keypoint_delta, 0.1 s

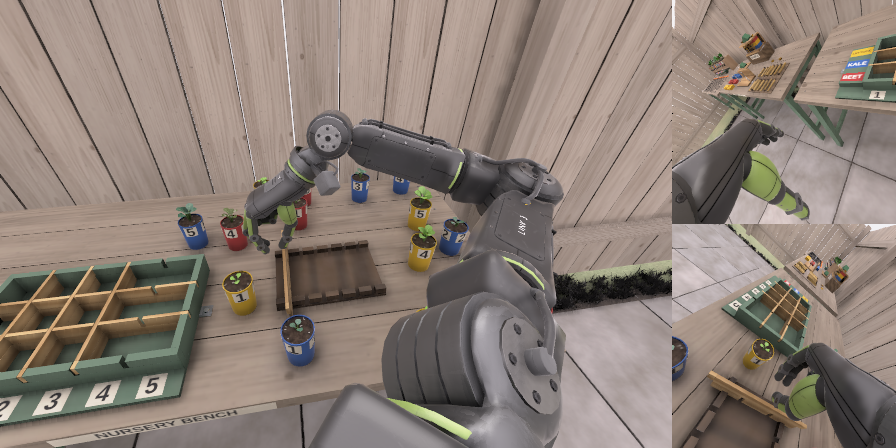R -113 362 410, -2 100 0, -99 -2 -16, 15, tips 16 32 124, 24 62 126, 6 62 125, -10 40 66, -22 39 60. L -538 248 -143, 0 100 1, 90 1 -44, 96, tips 15 12 123, 21 -106 124, 4 -106 125, -13 -107 122, -28 -104 102. Base. Head -59 38. Camera 1287, 0 61 79, 100 0 0

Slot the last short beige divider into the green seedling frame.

R514517506507500501498500500t500500500m500501500r500500500l501500500 L500500500500500500500500500 B500500500
